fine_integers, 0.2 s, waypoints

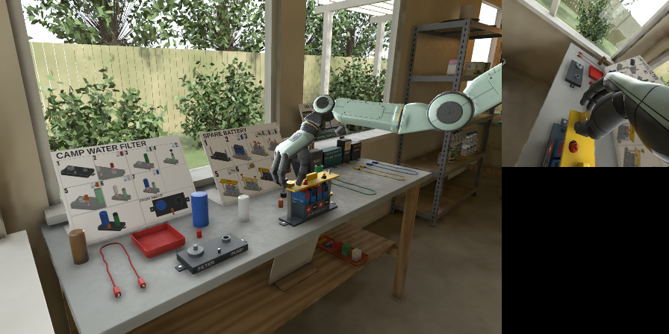R 779 180 151, 3 3 -100, 47 88 4, 39, tips 20 28 149, 30 86 150, 8 85 150, -14 48 80. Base. Camera 304 1008 481, 59 -76 -28, -79 -61 -1
77906,18038,15059,7591,30299,576,3874,2038,2757,14884,3030,8565,15002,783,8517,14985,-1353,4849,7992,0,0,0

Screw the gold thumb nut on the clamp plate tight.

78588,17274,14943,7616,30407,38,3970,1941,2692,14900,3027,8563,15004,781,8532,14990,-1353,4851,8060,13,0,-4
